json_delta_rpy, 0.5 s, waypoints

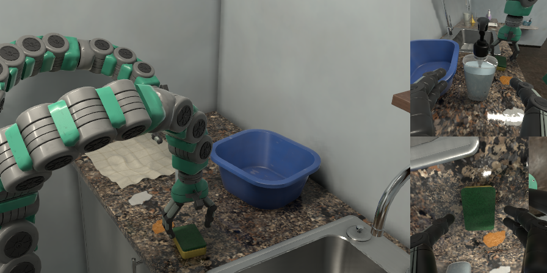R 487 -276 973, 0 0 -100, -97 25 0, 83, tips 0 -50 145, 12 50 146, -12 50 146. L 619 -21 1092, -3 -91 -42, -100 3 0, 108, tips 0 62 146, 12 -62 147, -12 -62 147. Camera -150 -1174 1817, 53 71 -47, 81 -59 3

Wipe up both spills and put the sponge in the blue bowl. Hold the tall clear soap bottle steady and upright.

{"right": {"position": {"x": -0.8, "y": -0.3, "z": -32.7}, "rotation": {"roll": 0.0, "pitch": 0.1, "yaw": 0.0}, "grip": 0.56, "thumb": {"thumb_x": 0.0, "thumb_y": 7.8, "thumb_z": 0.0}, "index": {"index_x": 0.0, "index_y": -10.2, "index_z": 0.0}, "middle": {"middle_x": 0.0, "middle_y": -10.2, "middle_z": 0.0}}, "left": {"position": {"x": -1.4, "y": -47.6, "z": -17.8}, "rotation": {"roll": -13.8, "pitch": 0.3, "yaw": -0.1}, "grip": 0.81, "thumb": {"thumb_x": 0.0, "thumb_y": -3.2, "thumb_z": -0.5}, "index": {"index_x": 0.0, "index_y": 3.6, "index_z": -0.7}, "middle": {"middle_x": 0.0, "middle_y": 3.6, "middle_z": -0.7}}}
